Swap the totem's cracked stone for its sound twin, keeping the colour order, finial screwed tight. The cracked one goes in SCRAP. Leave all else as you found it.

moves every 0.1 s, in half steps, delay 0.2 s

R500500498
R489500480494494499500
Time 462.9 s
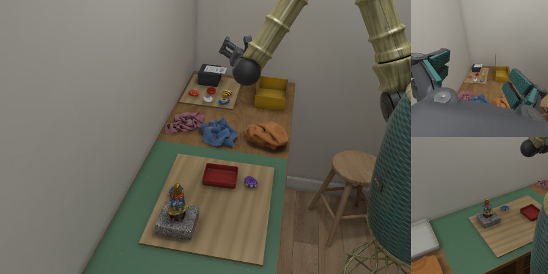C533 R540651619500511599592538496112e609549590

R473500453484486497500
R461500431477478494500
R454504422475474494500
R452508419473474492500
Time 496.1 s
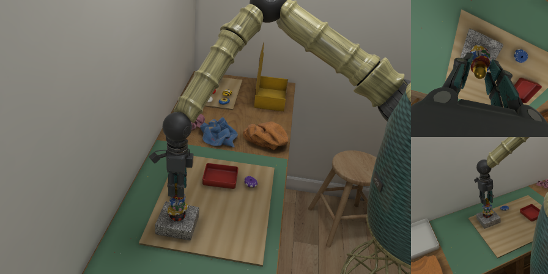C533 R489733528500600500510500600038e557601595

R502500500502606500500
R500498500500604500500
R500498500500604500500
R500498500500604500500
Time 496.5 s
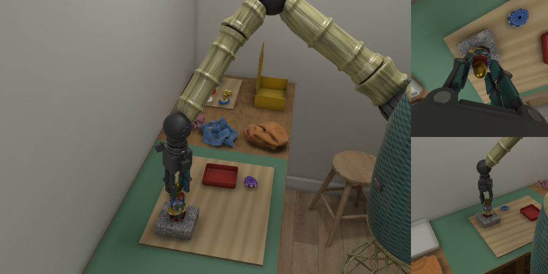C533 R489733528500600500585500552038e557591583

R500500500500606500500
R500498500500604500500
R500498500500584500500
R500498500500544500500
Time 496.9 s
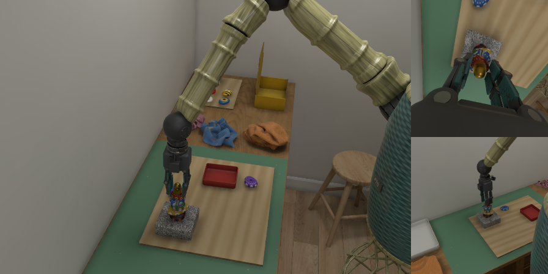C533 R489733528500600500597500474038e557584570

hold
R500500500
hold
R500500498500498500477
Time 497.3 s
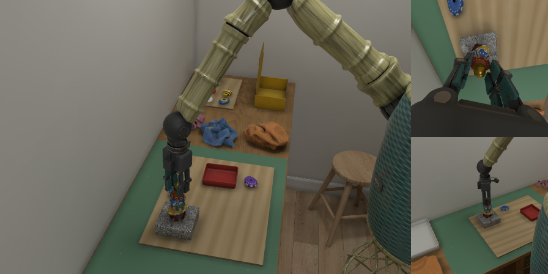C533 R489732528500600500579500439038e557581562

hold
hold
hold
R500500500502480500500
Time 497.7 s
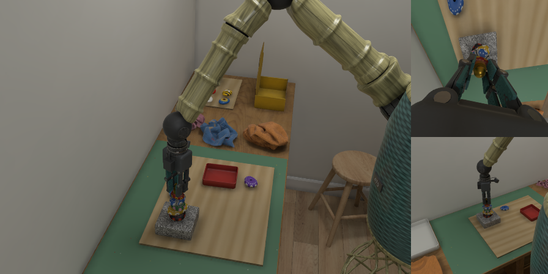C533 R489732528500600500580500440025e557581563

R500500500502436500500e498512534
R500500500500404500500
R500500500500394500500
R500500500500392500500
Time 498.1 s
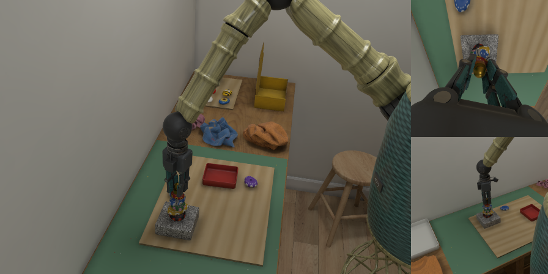C533 R489732528500600501591500459025e557582566

R500500500498394500500e499538569
R500500500498394500500
R500500498500394500500
R500502498500390500500
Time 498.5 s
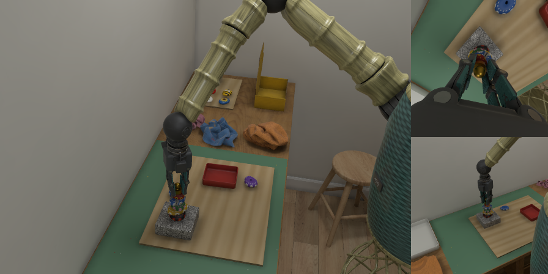C533 R489732528500600500592500539025e557590581

R500502498500392500500
R500502498500392498500
R500502498500392498500
R500502498498394498500
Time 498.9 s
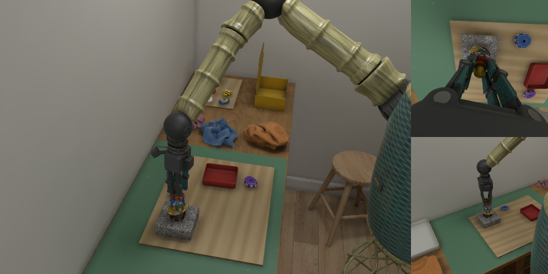C533 R489732528499600500534500594024e557599593

R500502498498396500500e501532529
R500502498500398500500
R500502498500396500500
R500502498500396500500
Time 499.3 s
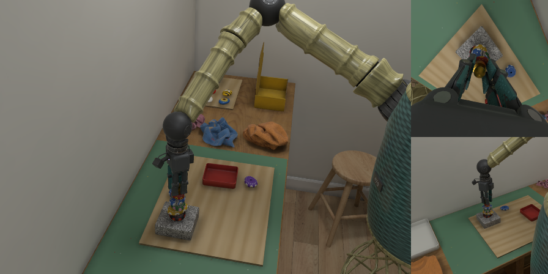C533 R489732529500600500455500589024e557607602

R500502498500398500500
R501502496500400500500
R501502496500398500500
R501500496500398500500
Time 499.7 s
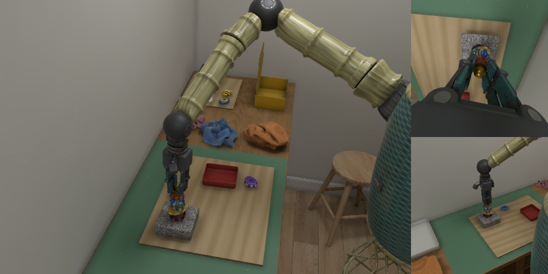C533 R489732529500600500408500540024e557613607

R501500496500398500500
R501498496500398500500
R501496496500398500500
R503496496500396500500
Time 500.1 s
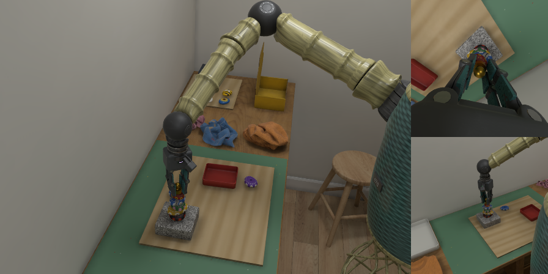C533 R489732529500600500411500455024e558619611

R503494496500398500500
R500496498500398500500
R500498498500428500500
R502498498500470500500
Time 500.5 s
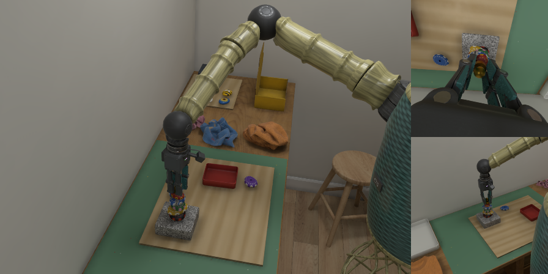C533 R489731529500600500469500405024e558623614

hold
hold
R502478498500504500500
R506456501500508498500
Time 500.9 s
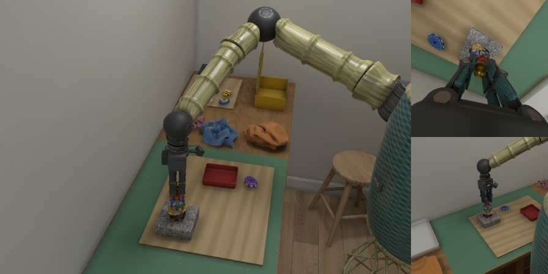C533 R489731529500600500501500400024e558625615

R525452510500520500500
R545462522500532500500
R558480532500536500500
R565500537500538498500
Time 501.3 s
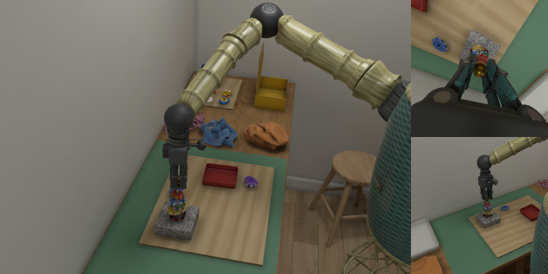C533 R491724529500600500493500400024e561621617

R567516535500538498500
R564524533500536498500
R560532530500536498500
R556540529500536498500
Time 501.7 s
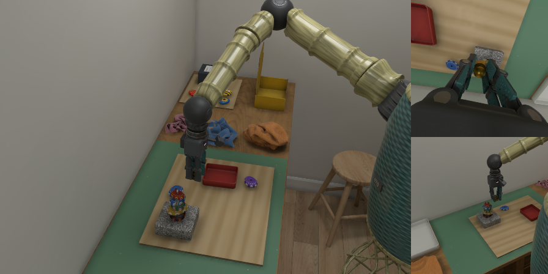C533 R503723536499600500469499405024e571618626

R550552526500538500500
R543560523500538500500
R534566518500536500500
R528570513500536500500
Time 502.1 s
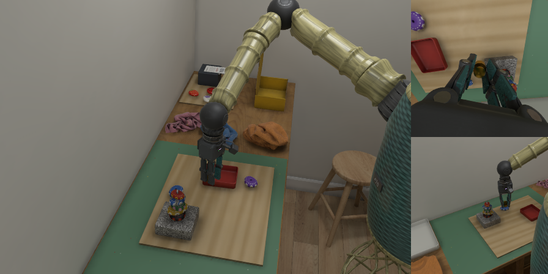C533 R516731543500600500443500418024e577621634

R523572510500538498500
R517572509500538500500
R511574506500536500500e483540495
R508572503500534500500e481542495
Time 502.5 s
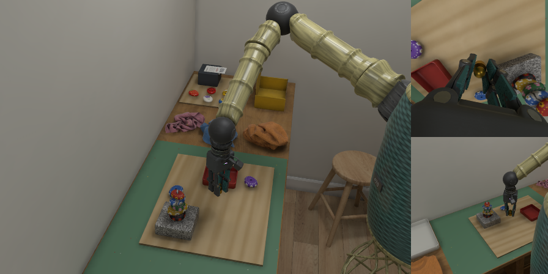C533 R524746547500600500422500437024e576627635

R504562501500528500500e481536493
R502548500500522502500
R500534498
R500524498500502500500
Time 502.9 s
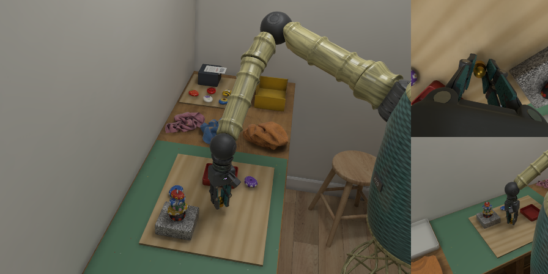C533 R526764548501600500407501463024e572635634

R500512500
hold
hold
R500502500500500500517
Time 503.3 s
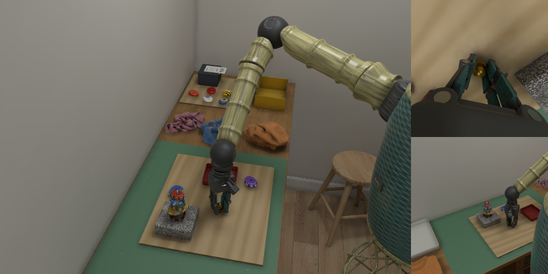C533 R526770548500600500406500467024e570638632

hold
R500500500
hold
hold
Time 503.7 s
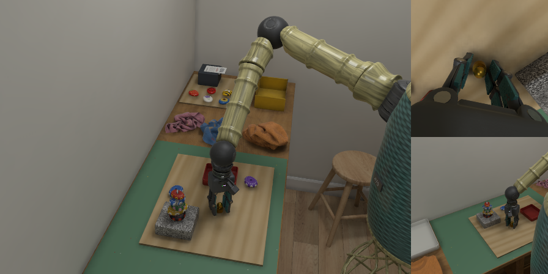C533 R526770548500600500405500467042e570638632

hold
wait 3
R502498500
hold
hold
